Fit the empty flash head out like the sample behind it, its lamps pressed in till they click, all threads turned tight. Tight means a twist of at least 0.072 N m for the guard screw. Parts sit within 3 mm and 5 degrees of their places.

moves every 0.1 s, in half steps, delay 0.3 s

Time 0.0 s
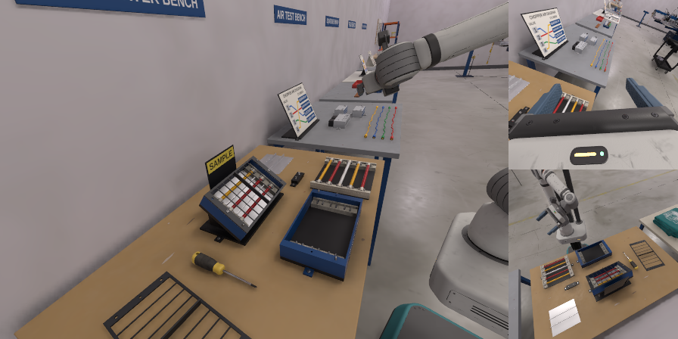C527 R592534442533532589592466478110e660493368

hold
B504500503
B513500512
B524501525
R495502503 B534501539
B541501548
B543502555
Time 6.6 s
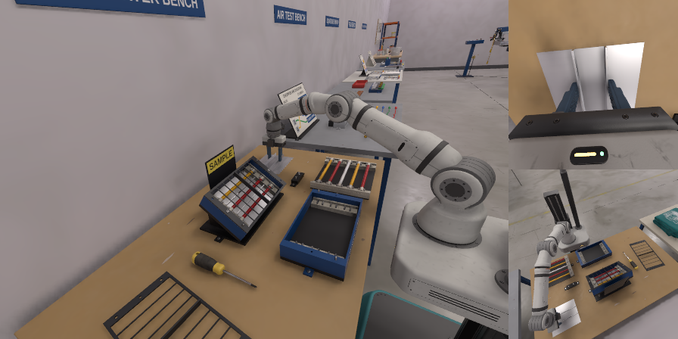C527 R515633532499600500587501451048e572554460

R502466499
R503432496
R509408487
R519406471
R537420447
R552440427
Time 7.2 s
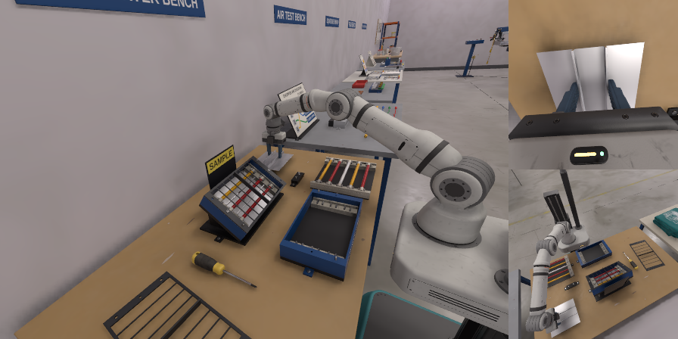C527 R515626532499600500587500451047e572551459

R558456417
R559464414499500498500
R560468412
R556472409
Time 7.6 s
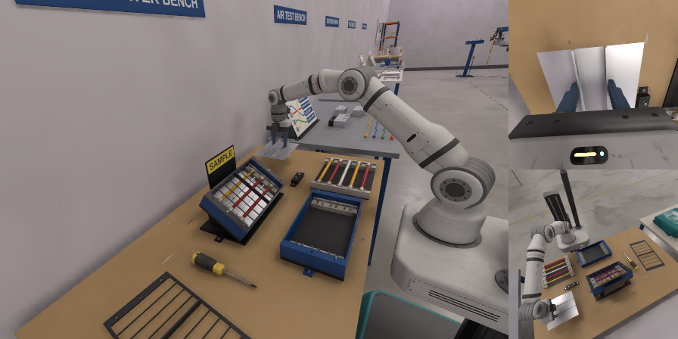C527 R523609521499600500587501451047e580531450

R553476406
R545480403
R538486398
R533492396
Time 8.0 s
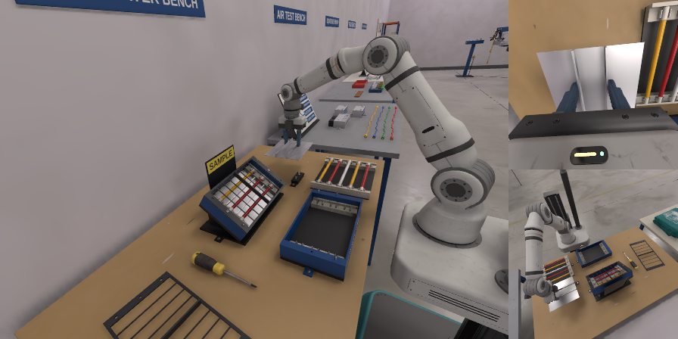C527 R535602502500600501587501451047e591512434

R525498395
R518504394
R511510393
R508512392
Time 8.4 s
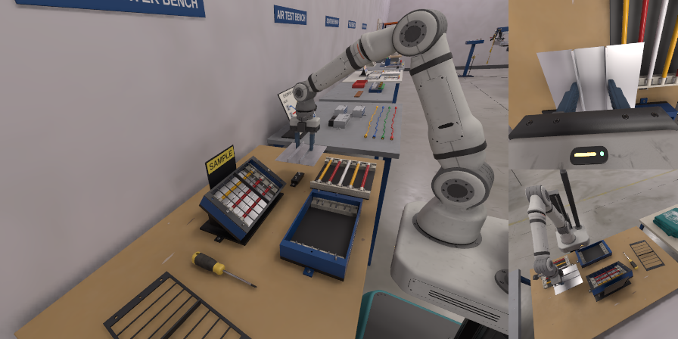C527 R543600480500600501587501451047e601501418

R507514393498502501500
R505514394
R505514394
R505514394
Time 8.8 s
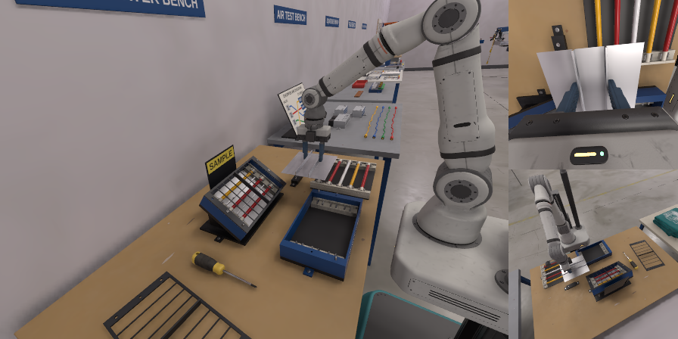C527 R546602456500600501587501451047e609496405

R505514394
R505516394
R503516399
R504518410
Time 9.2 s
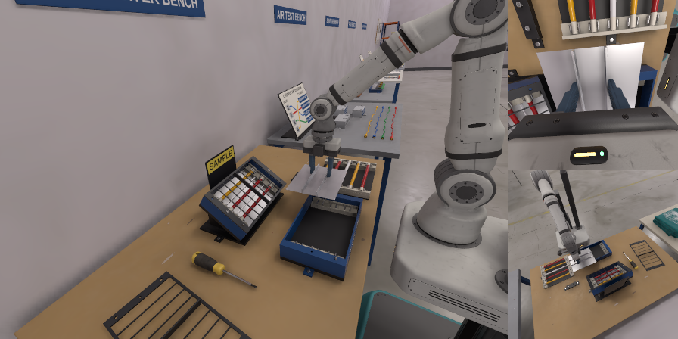C527 R547605433499600500587501450047e615494396

R502528439
R500534471
R498524492
R499506498500500500500
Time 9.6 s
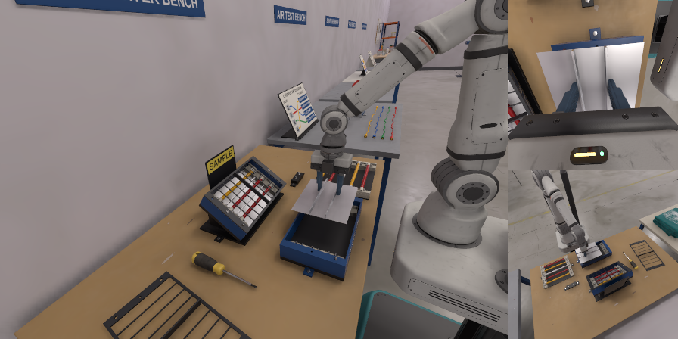C527 R548609411499600500587501450047e619493391

hold
hold
R498500501
hold
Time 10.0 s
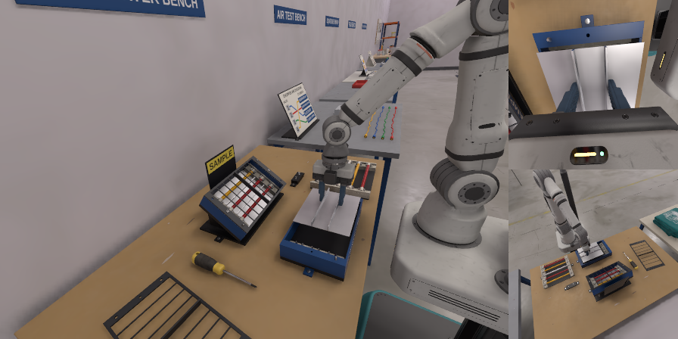C527 R548614407499600500587501450047e616493391

R492506488
R480520467
R478536464
R489548481497498499500
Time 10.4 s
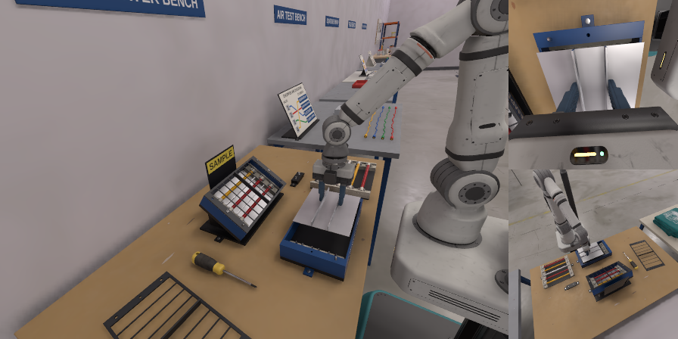C527 R548614407499600500587501450047e616493391

R500548496
R502538499
R500528500
R500524500
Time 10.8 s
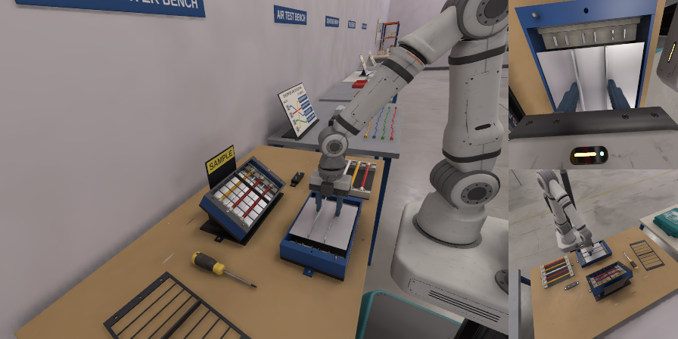C527 R544621401499600499587500451047e608495392

R500518500
R502508499
hold
hold
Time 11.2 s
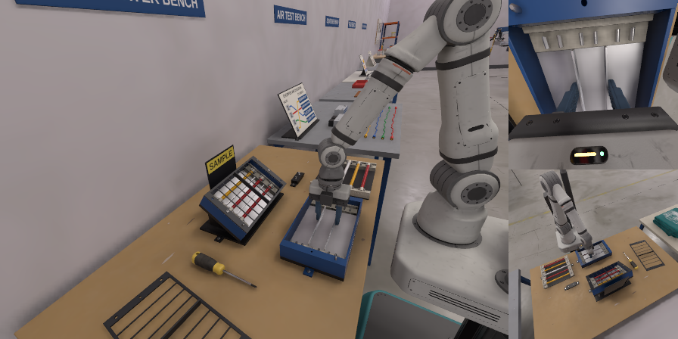C527 R544629401499600499587500451047e601497393

R500502500500500500510
R500502500500500500509
hold
hold
hold
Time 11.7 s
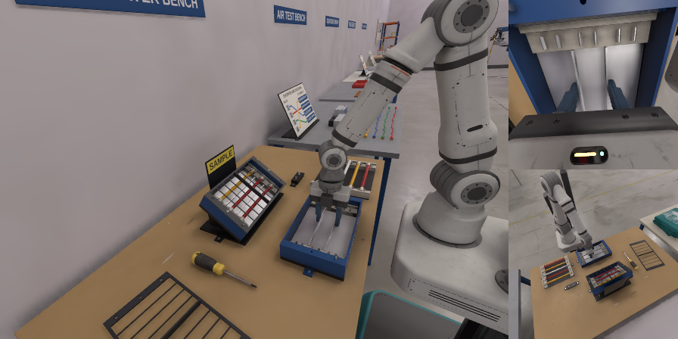C527 R544630401499600499587501451047e600497393

hold
R500468500
R501434502500500500470
R514416515
R529420533
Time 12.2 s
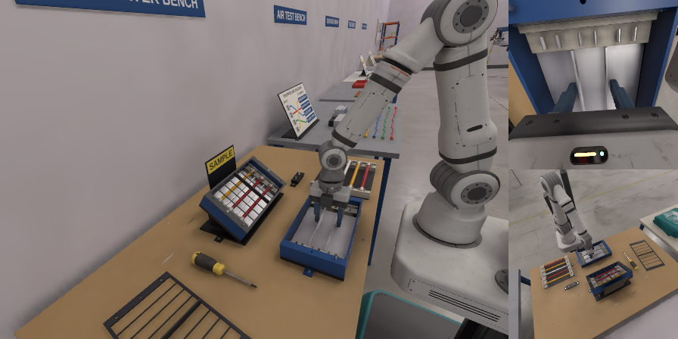C527 R544630401499600499587500451056e600497393

R548448555
R565480571
R569498580
R570502582
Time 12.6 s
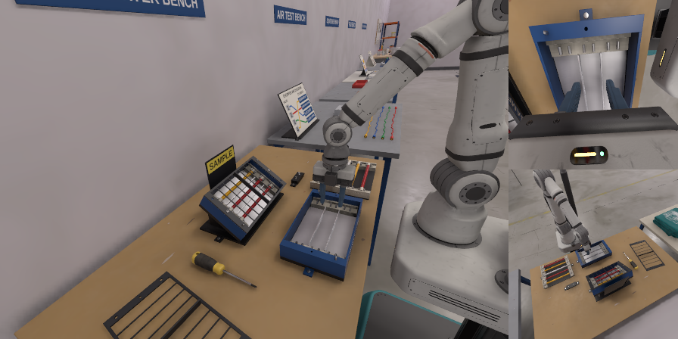C527 R549613406498600499587501451039e616493391

R572502581
R572504581
R572504581
R570502582
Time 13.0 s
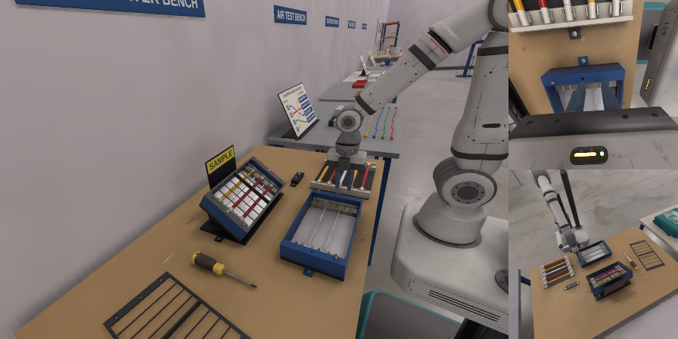C527 R564612424499600499587501451026e626492390

R570502582
R570504582
R570504582
R570504582
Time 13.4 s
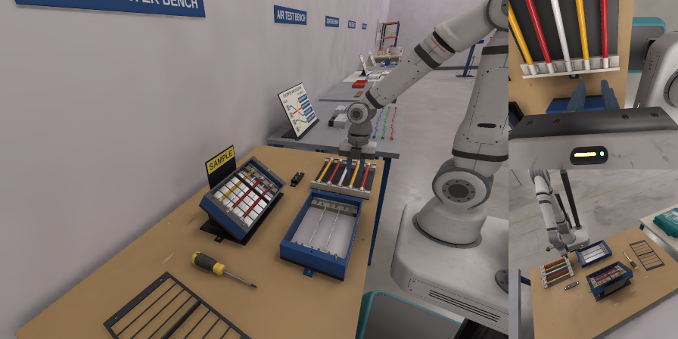C527 R580612441499600499587501451026e629492389

R566506579
R560510571
R540524547
R520536524
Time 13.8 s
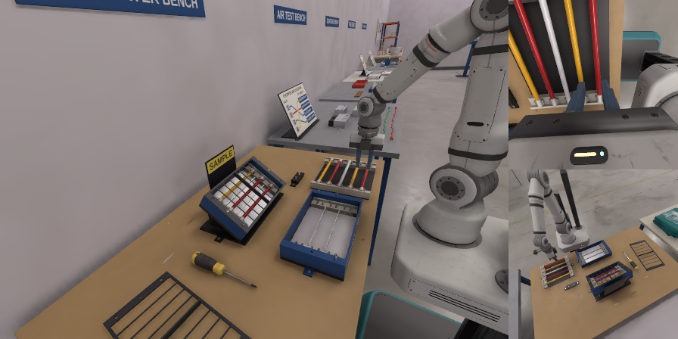C527 R596612459499600499587500451026e627493394

R506526508
hold
R500500500
hold
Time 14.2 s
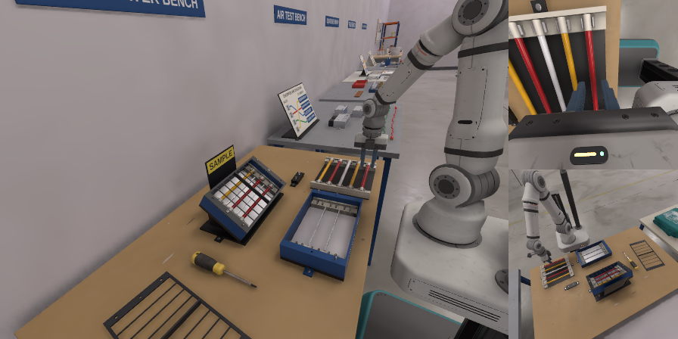C527 R603618467500600499587500451026e625494404

hold
hold
R500522500
R501544502
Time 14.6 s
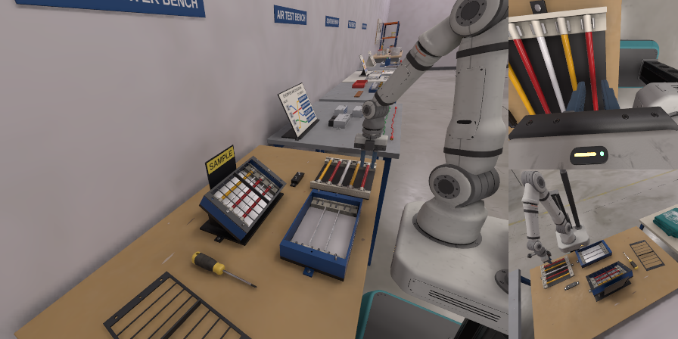C527 R603618467500600500587500451026e624494404

R502548504
R501536502
R502520499
hold
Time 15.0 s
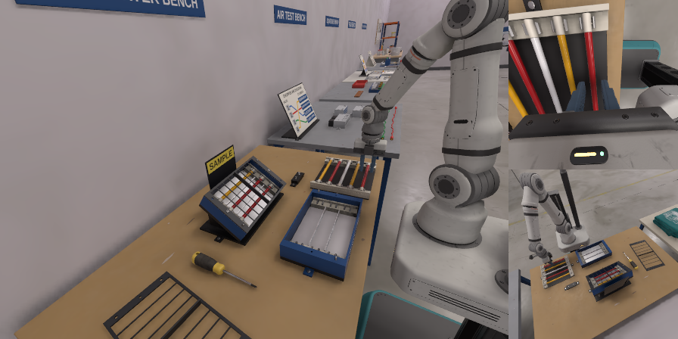C527 R603624468500600500587500451026e623495409

hold
R500498500500500500474
hold
hold
hold
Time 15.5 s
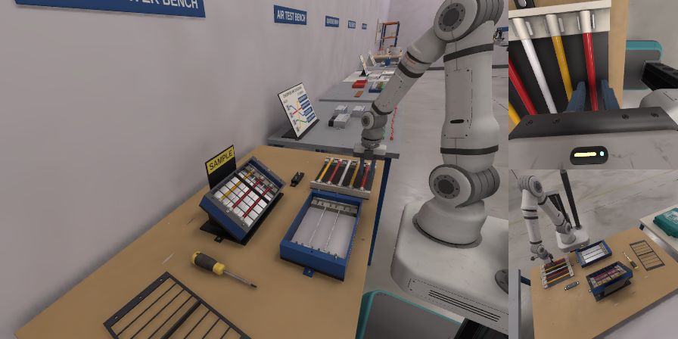C527 R604628468500600500587500451026e621496413

hold
hold
hold
hold
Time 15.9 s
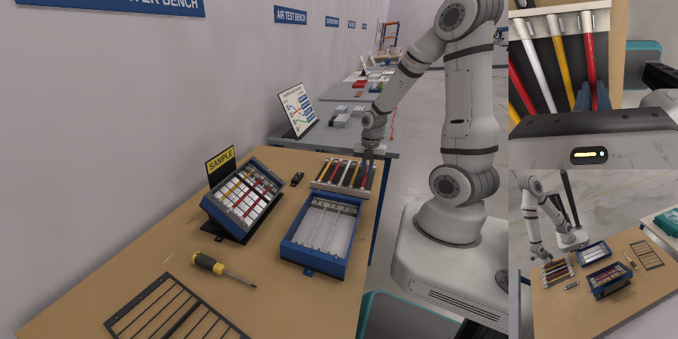C527 R604628468500600500587500451010e621496413

R500466500
R496432497
R485416478
R470422456
R455450433
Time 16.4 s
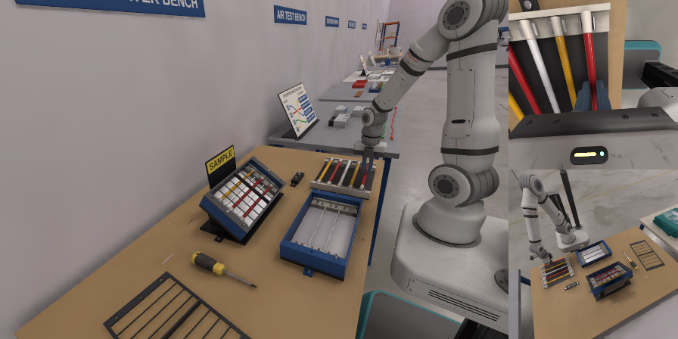C527 R604623468500600500587500451010e622495411

R446482415
R442498410
R439502409
R438502407
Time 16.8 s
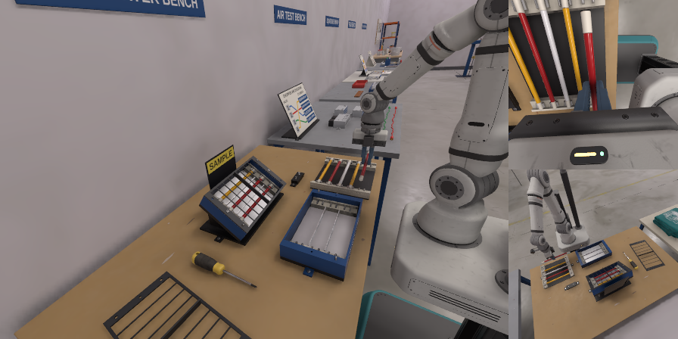C527 R596609456500600501587500451010e628493393

R438502407500500500500
R438502407
R438502407
R439502409
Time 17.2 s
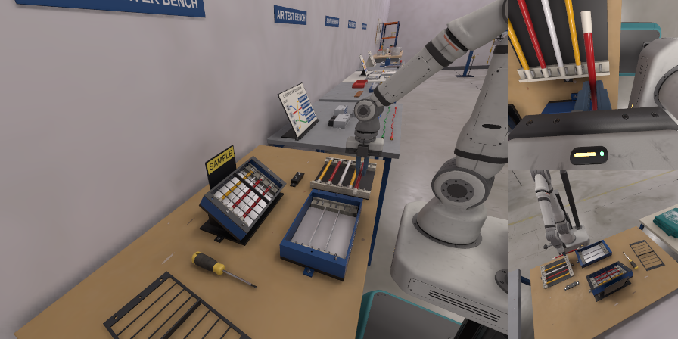C527 R582610437500600501587500451010e633492385

R439502409
R437504408
R437504408
R440506411
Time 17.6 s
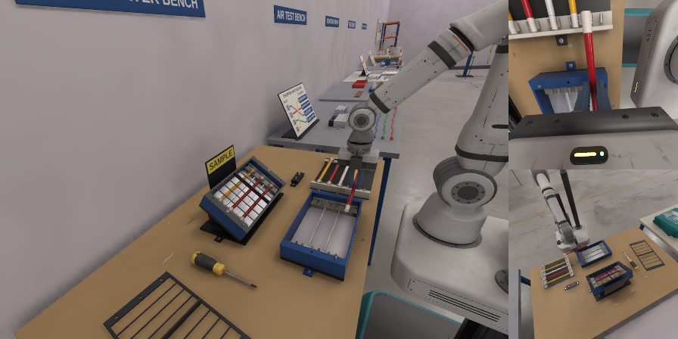C527 R569610416500600501587500451010e635493386

R447512421
R464528448499500498500
R483538477
R495528494
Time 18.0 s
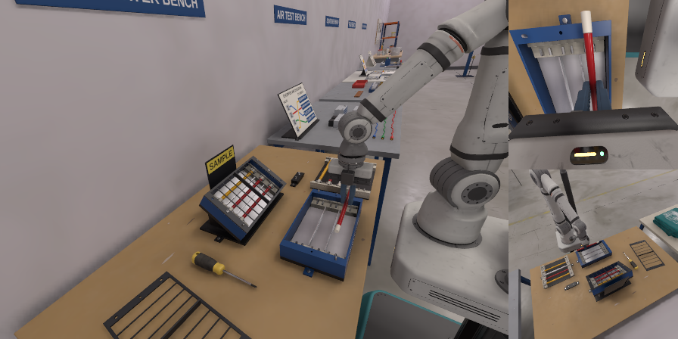C527 R556611397500600501587501451010e628492388

R499510498
hold
hold
R497522499
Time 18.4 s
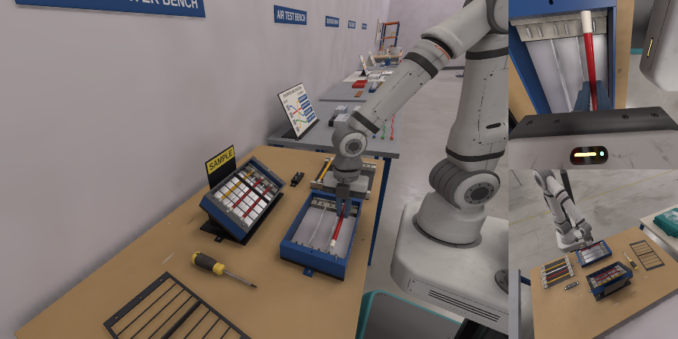C527 R552617392501600500587500451010e619493389

R499542498
R499544498
R500534500
R502526499
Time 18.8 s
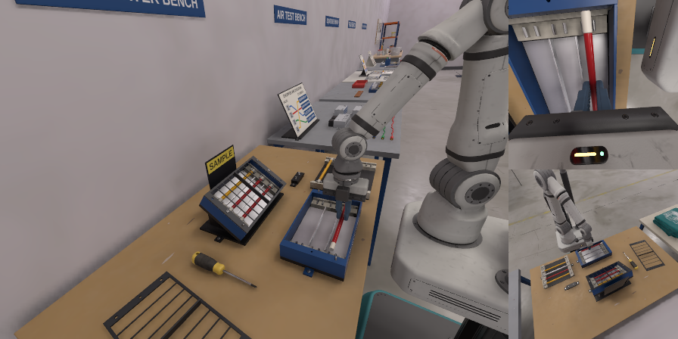C527 R552620392501600500587500451010e617493389

R500520500
R500512500501500502500
hold
hold
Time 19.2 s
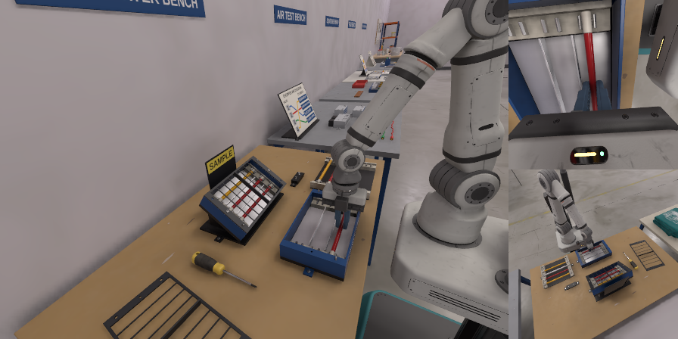C527 R552626391500600500587500451010e609495389

R498504501
R498498501
R498496501
hold
hold
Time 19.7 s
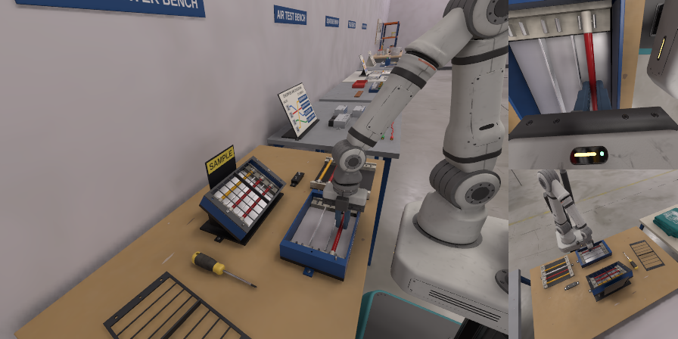C527 R552626391500600500587500451010e609495389

R498498501
R498500501500500500510
R498500501500500500509
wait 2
R500500500
hold
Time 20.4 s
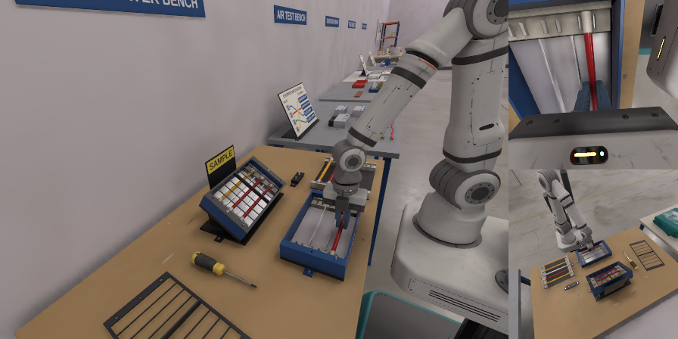C527 R552626392500600500587500451011e609494389

hold
R500470500
R502440504500500500507
R508430525
R513440551
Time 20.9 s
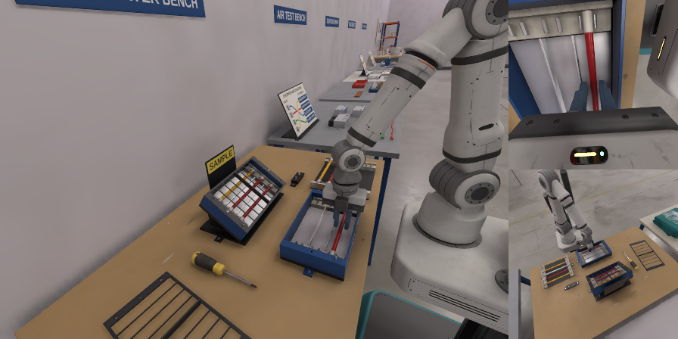C527 R552627392500600500587500451019e609495389

R520464575
R525488590
R526500596500500500500
R527502598
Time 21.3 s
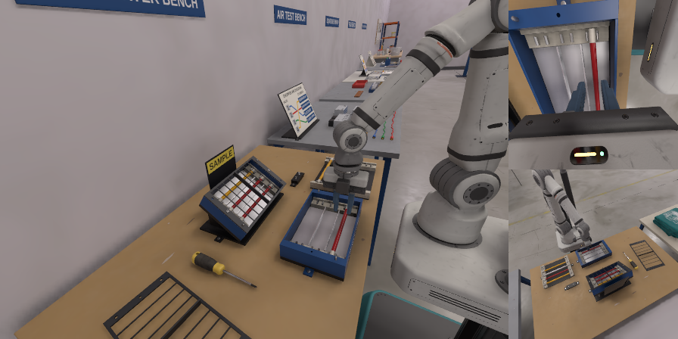C527 R553613397500600500587500451026e623493389

R527502598500500500500
R527504598
R527504598
R525502599
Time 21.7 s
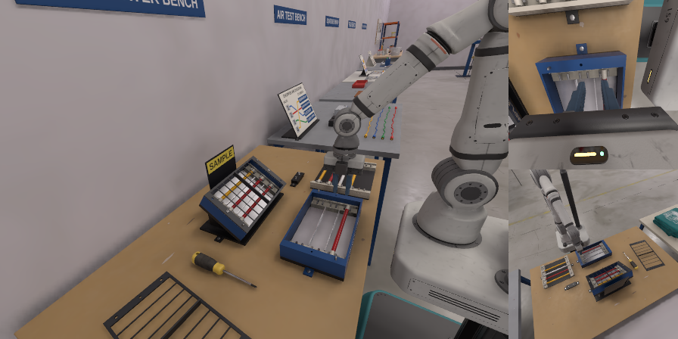C527 R559612418499600500587500451026e625493390

R525502599
R525502599
R527502600
R527502600
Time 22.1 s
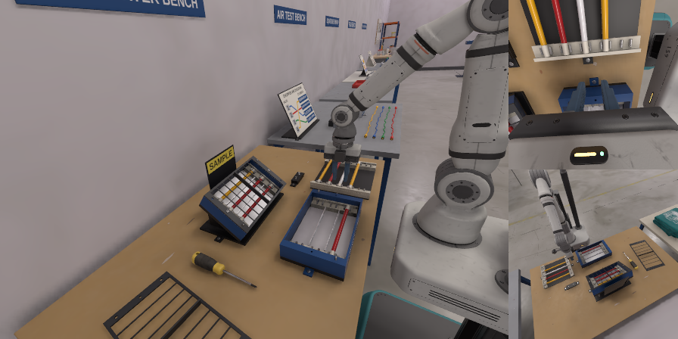C527 R565612439500600499587500451026e621493395

R527504600
R525504599500500500500
R524506593
R521512581
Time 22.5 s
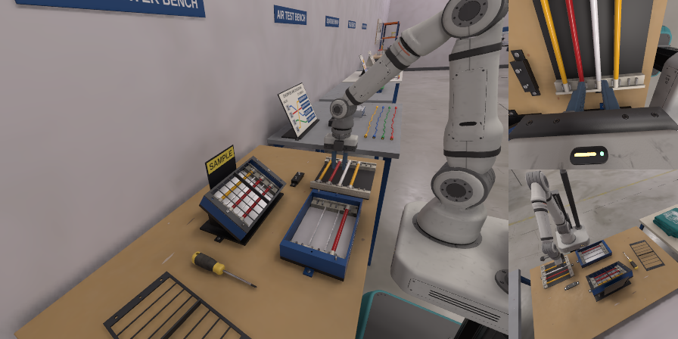C527 R572612461500600500587500451026e617495404

R514526553
R507534523
R501522506
R501508502
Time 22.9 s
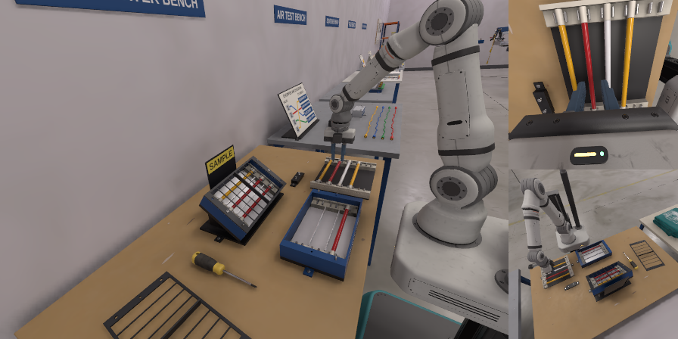C527 R577613480500600499587500451026e614498416

hold
hold
R498522496
R495544494
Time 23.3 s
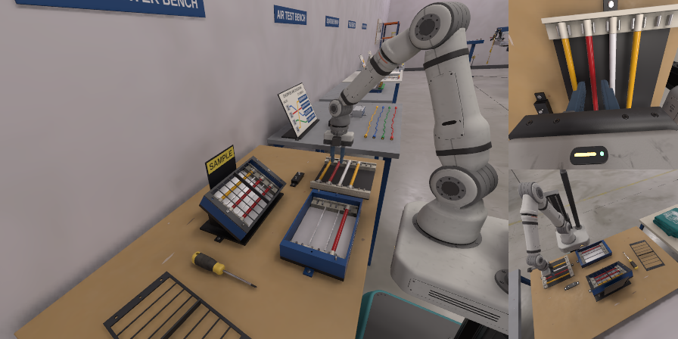C527 R578618484500600500587500451026e612500421

R496548495
R498536496
R501520497
hold
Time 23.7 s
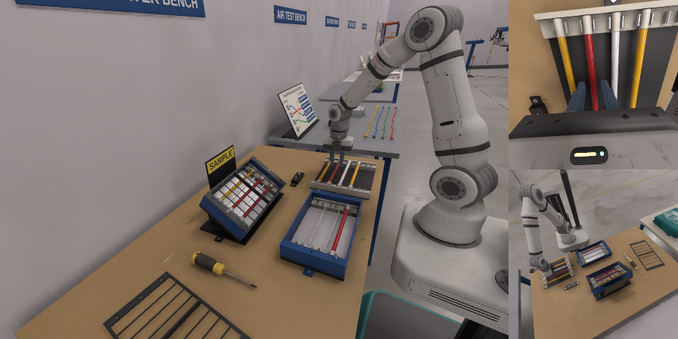C527 R577624483500600500587500451026e610501423

hold
R500498500500500500474
hold
hold
R500500500
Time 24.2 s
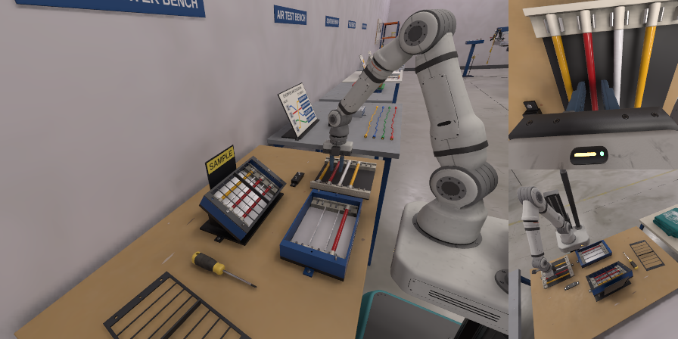C527 R577628482500600500587500451026e608502426

hold
hold
hold
hold
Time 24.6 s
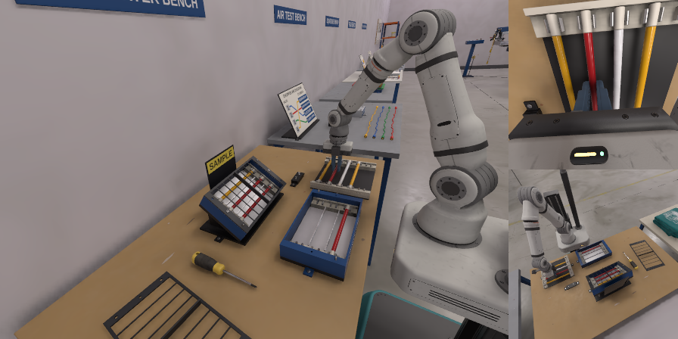C527 R577628482500600500587500451010e608502426

R500470500
R499440498
R494420483
R486420465
R475446439500500500500
R467476416
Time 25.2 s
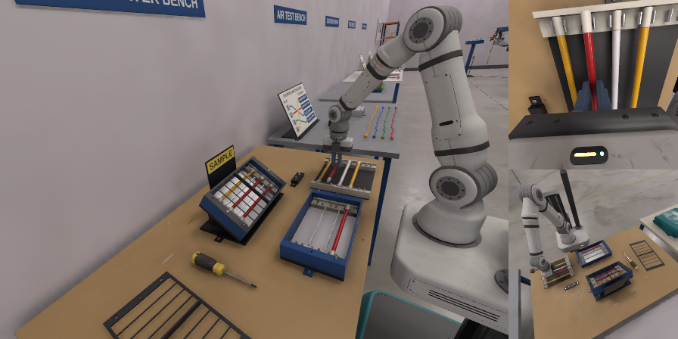C527 R577622482500600500587500451010e611500422

R463492407500500500500
R464498406
R464502406
R462502405
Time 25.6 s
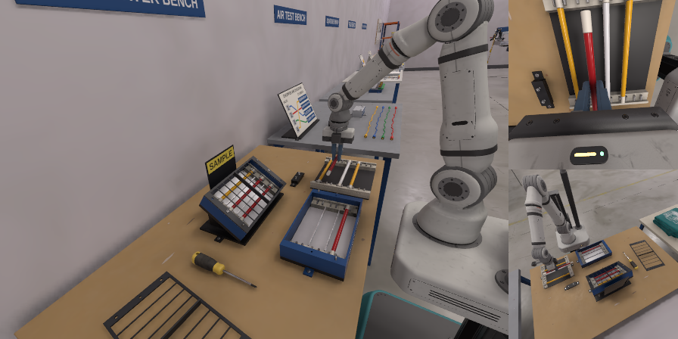C527 R572610470500600500587500451010e615496409

R462502405
R463502404
R463502407
R463502407
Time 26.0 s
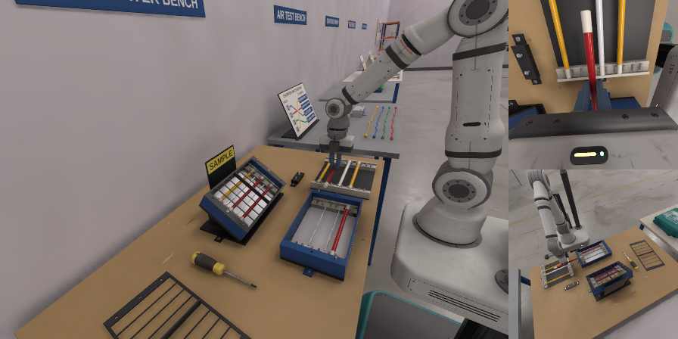C527 R564609449500600501587500451010e618494399

R462502405500500500500
R462502405
R462502405
R461502408
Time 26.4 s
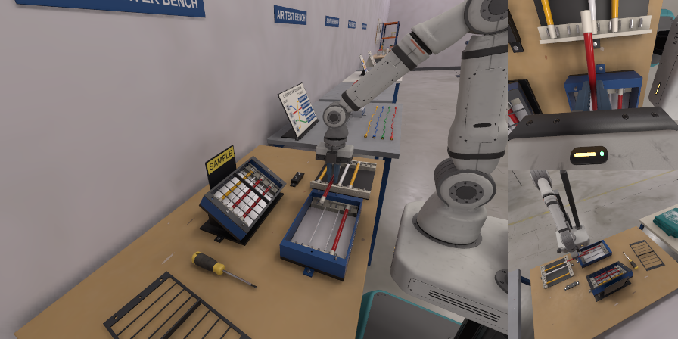C527 R555610429500600501587501451010e619493394

R463508413
R468516424
R480528452
R491534480
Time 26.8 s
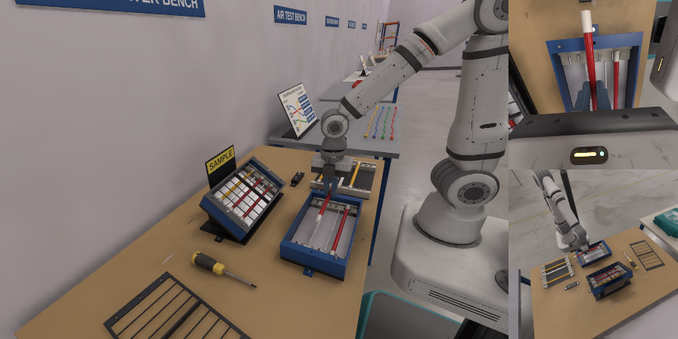C527 R547610408500600501587501451010e618493391

R497524495
R500508500
hold
hold
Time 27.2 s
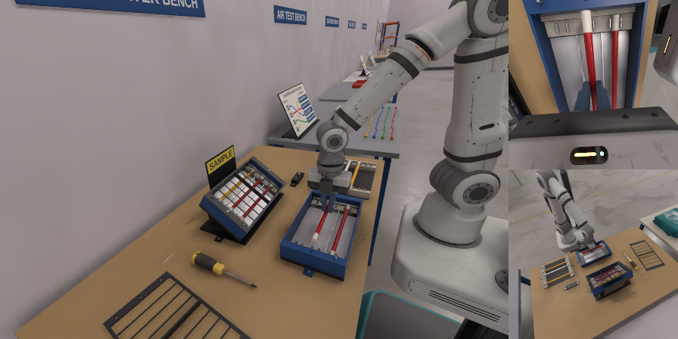C527 R542616397500600500587500451010e611494390

R500522500
R501542502
R501544502
R500534500500500500500
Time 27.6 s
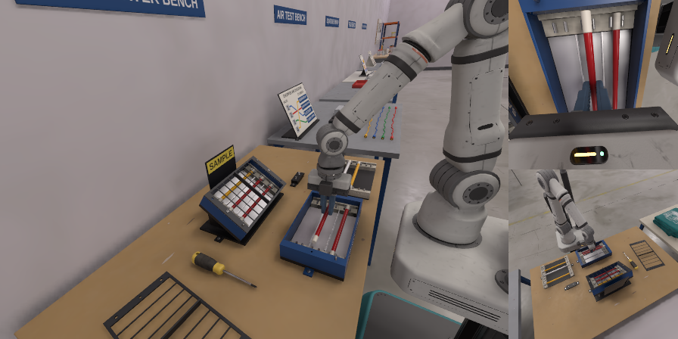C527 R542617397499600500587501451010e610494390

R500526500
R500520500
R501512502
hold
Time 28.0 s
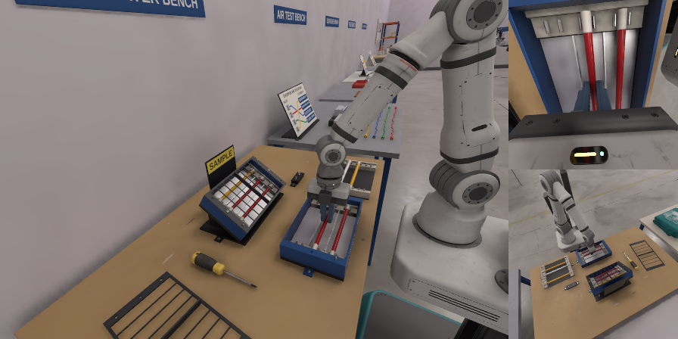C527 R542625397500600500587500451010e603496391

R500512500
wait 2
R500504500
R500498500
R500496500
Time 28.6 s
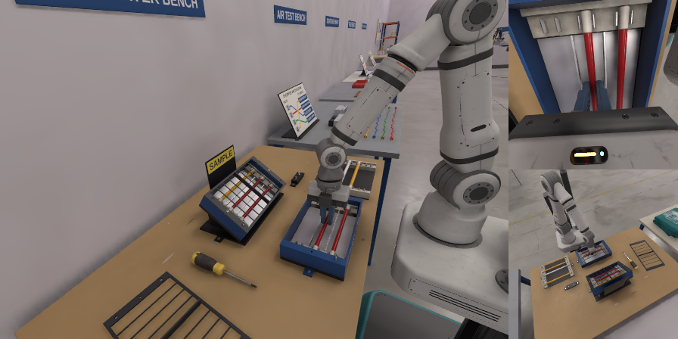C527 R542626397499600500587500451010e602496391

hold
hold
R500498500
R500500500500500500510
R500500500500500500509
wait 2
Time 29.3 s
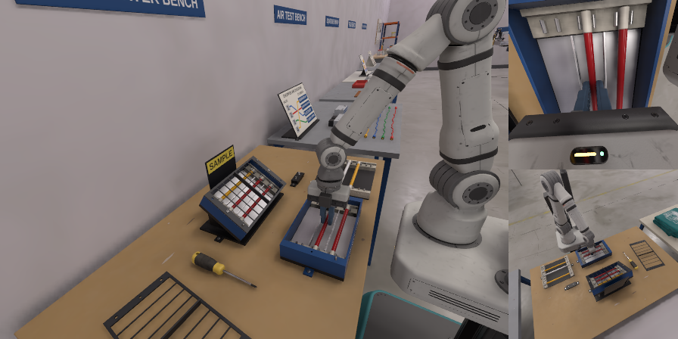C527 R542626397499600500587500451010e602496391

hold
hold
hold
hold
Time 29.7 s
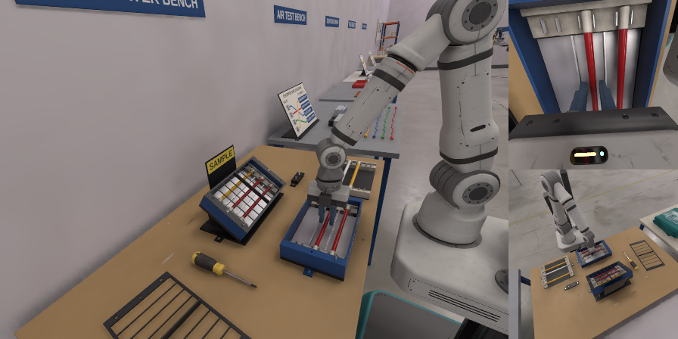C527 R542626397499600500587500451019e602496391

R500466500
R501434506500500500507
R512428534
R517444565
R522470589499500498500
R528492602
